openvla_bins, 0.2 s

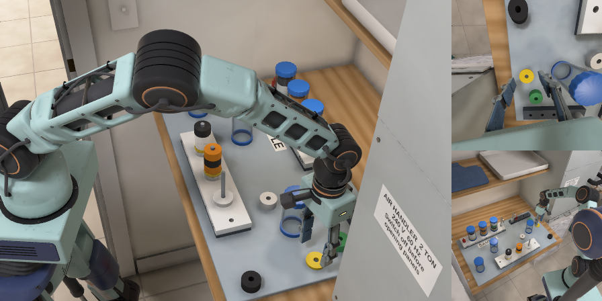R 190 200 1133, -2 73 68, -51 -59 62, 60. Base. Camera 989, 1 -73 -68

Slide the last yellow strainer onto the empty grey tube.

132 134 133 128 128 128 111 128 128 128
